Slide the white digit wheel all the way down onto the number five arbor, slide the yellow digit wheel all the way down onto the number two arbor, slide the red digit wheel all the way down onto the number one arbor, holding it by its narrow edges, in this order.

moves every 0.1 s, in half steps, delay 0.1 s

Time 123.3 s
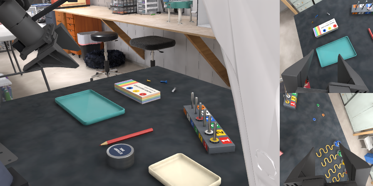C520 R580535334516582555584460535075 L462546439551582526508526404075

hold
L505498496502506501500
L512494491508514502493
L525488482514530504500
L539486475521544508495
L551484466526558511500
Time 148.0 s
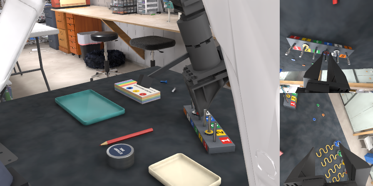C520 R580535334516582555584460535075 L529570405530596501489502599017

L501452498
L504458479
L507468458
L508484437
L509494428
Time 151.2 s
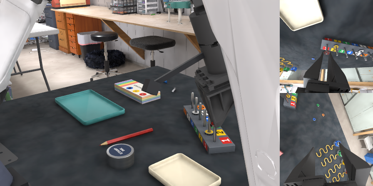C520 R580535334516582555584460535075 L532564382529596502489501599017

L501518498
L501530498
L502538501
L502532501
L501522498
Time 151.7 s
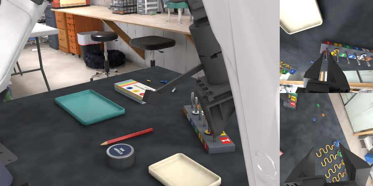C520 R580535334516582555584460535075 L532570382529596502489501599017

L501516498
L502512501
L502508501
hold
hold
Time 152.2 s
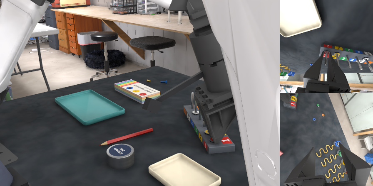C520 R580535334516582555584460535075 L532572382529596502489501599017

hold
L501502498500500500510
L501500498500500500508
hold
L502498501
L500490500
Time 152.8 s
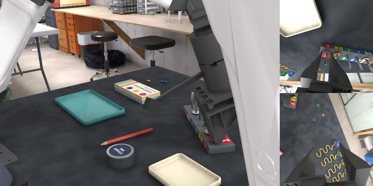C520 R580535334516582555584460535075 L532572382530595503489501599025

L500478500
L499454502
L497428501
L485412502
L466408502
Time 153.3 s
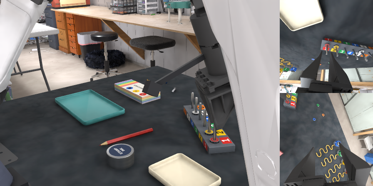C520 R580535334516582555584460535075 L532562382530595503489501599025

L444414503
L431426502
L432442503
L442456502
L460470501
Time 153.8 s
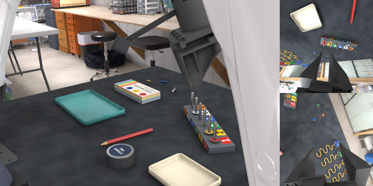C520 R580535334516582555584460535075 L520546383530595502489501599025

L474480500
L486490501
L493496500
hold
hold
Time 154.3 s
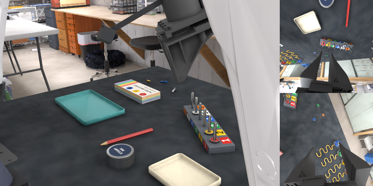C520 R580535334516582555584460535075 L514542383530595502489501599025

hold
hold
hold
hold
hold
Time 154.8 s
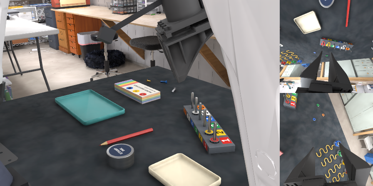C520 R580535334516582555584460535075 L514542383530595502489501599025

hold
hold
hold
hold
hold
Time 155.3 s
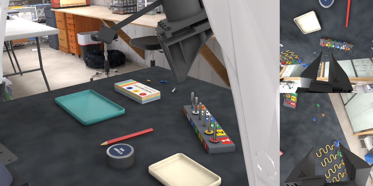C520 R580535334516582555584460535075 L514542383530595502489501599025

done
